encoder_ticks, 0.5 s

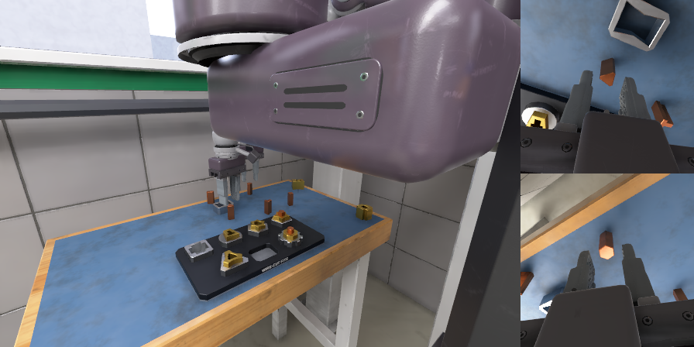R joints -8 68 39 30 0 44 28, 559 -117 867, 0 0 -100, -34 -94 0, 33. L joints -23 43 63 49 0 25 35, 430 34 868, 0 0 -100, 22 -97 0, 33. Torso joints 857. Base. Camera -139 320 1134, 79 -54 -29, -57 -82 -1
1955,2817,2491,2386,2052,2545,2363,33,1789,2534,2762,2606,2051,2338,2451,33,857,0,0,2048

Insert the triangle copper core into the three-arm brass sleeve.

1955,2817,2491,2385,2052,2545,2363,33,1788,2572,2755,2586,2040,2324,2457,33,857,0,0,2048
